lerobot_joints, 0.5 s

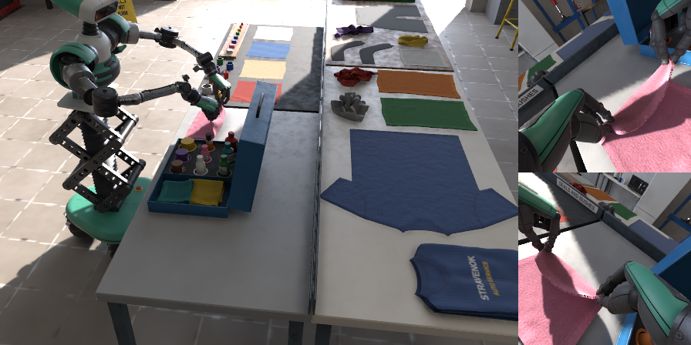R joints 88 49 -89 97 67 -46 43, 592 -111 906, -2 22 -98, 96 28 5, 0, tips 14 40 125, 22 51 126, 8 52 126, -10 43 56, -22 42 51. L joints 77 41 -77 91 62 -51 38, 600 75 882, -3 -20 -98, -94 33 -3, 0, tips 14 -39 125, 25 -51 126, 1 -51 125, -10 -43 56, -22 -42 51. Torso joints 239. Base. Camera 1055 -2025 2002, -10 81 -58, 99 13 0
{"right_j1.pos": 88.1, "right_j2.pos": 48.7, "right_j3.pos": -88.9, "right_j4.pos": 96.8, "right_j5.pos": 67.5, "right_j6.pos": -46.0, "right_j7.pos": 42.9, "right_grip.pos": 0, "right_thumb_x.pos": 14.0, "right_thumb_y.pos": 39.9, "right_thumb_z.pos": 125.0, "right_index_x.pos": 22.1, "right_index_y.pos": 50.7, "right_index_z.pos": 125.8, "right_middle_x.pos": 7.6, "right_middle_y.pos": 51.8, "right_middle_z.pos": 125.9, "right_ring_x.pos": -10.0, "right_ring_y.pos": 43.0, "right_ring_z.pos": 55.7, "right_little_x.pos": -21.7, "right_little_y.pos": 41.7, "right_little_z.pos": 50.7, "left_j1.pos": 76.7, "left_j2.pos": 40.7, "left_j3.pos": -77.0, "left_j4.pos": 91.0, "left_j5.pos": 61.9, "left_j6.pos": -50.5, "left_j7.pos": 37.9, "left_grip.pos": 0, "left_thumb_x.pos": 14.0, "left_thumb_y.pos": -39.0, "left_thumb_z.pos": 124.7, "left_index_x.pos": 25.1, "left_index_y.pos": -51.2, "left_index_z.pos": 125.9, "left_middle_x.pos": 1.3, "left_middle_y.pos": -50.9, "left_middle_z.pos": 125.0, "left_ring_x.pos": -10.0, "left_ring_y.pos": -43.2, "left_ring_z.pos": 55.7, "left_little_x.pos": -21.8, "left_little_y.pos": -41.8, "left_little_z.pos": 51.0, "t1.pos": 238.6, "forward.pos": 0.0, "left.pos": 0.0, "turn_left.pos": 0.0}

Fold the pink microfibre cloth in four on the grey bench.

{"right_j1.pos": 88.3, "right_j2.pos": 52.2, "right_j3.pos": -91.7, "right_j4.pos": 103.5, "right_j5.pos": 66.9, "right_j6.pos": -45.4, "right_j7.pos": 39.9, "right_grip.pos": 0, "right_thumb_x.pos": 18.4, "right_thumb_y.pos": 68.8, "right_thumb_z.pos": 111.8, "right_index_x.pos": 19.3, "right_index_y.pos": 35.2, "right_index_z.pos": 118.9, "right_middle_x.pos": 5.5, "right_middle_y.pos": 39.3, "right_middle_z.pos": 118.9, "right_ring_x.pos": -10.2, "right_ring_y.pos": 43.3, "right_ring_z.pos": 55.5, "right_little_x.pos": -21.3, "right_little_y.pos": 41.7, "right_little_z.pos": 50.7, "left_j1.pos": 75.3, "left_j2.pos": 43.7, "left_j3.pos": -78.0, "left_j4.pos": 96.4, "left_j5.pos": 63.1, "left_j6.pos": -50.1, "left_j7.pos": 32.4, "left_grip.pos": 0, "left_thumb_x.pos": 18.3, "left_thumb_y.pos": -66.6, "left_thumb_z.pos": 112.3, "left_index_x.pos": 20.6, "left_index_y.pos": -37.7, "left_index_z.pos": 119.7, "left_middle_x.pos": 4.7, "left_middle_y.pos": -38.9, "left_middle_z.pos": 118.6, "left_ring_x.pos": -10.1, "left_ring_y.pos": -43.5, "left_ring_z.pos": 55.5, "left_little_x.pos": -21.5, "left_little_y.pos": -41.8, "left_little_z.pos": 51.0, "t1.pos": 239.0, "forward.pos": 0.0, "left.pos": 0.0, "turn_left.pos": 0.0}
